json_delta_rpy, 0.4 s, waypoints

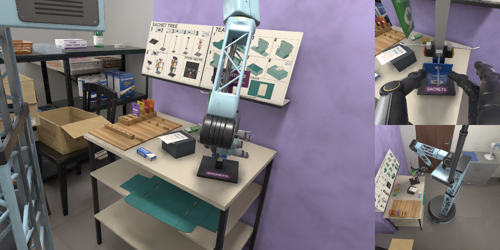R 573 2 159, 51 69 -51, 80 -59 0, 52, tips 0 -39 176, 30 94 177, 0 37 178, -30 95 177. Base. Camera 112 -694 552, 39 84 -37, 92 -39 7

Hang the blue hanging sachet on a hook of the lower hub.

{"arm": {"position": {"x": 0.1, "y": 0.1, "z": 0.5}, "grip": 0.38, "thumb": {"thumb_x": 0.0, "thumb_y": -3.3, "thumb_z": 0.1}, "index": {"index_x": 0.0, "index_y": -0.1, "index_z": 0.1}, "middle": {"middle_x": 0.0, "middle_y": 2.5, "middle_z": 0.2}, "ring": {"ring_x": 0.0, "ring_y": -0.3, "ring_z": 0.1}}}
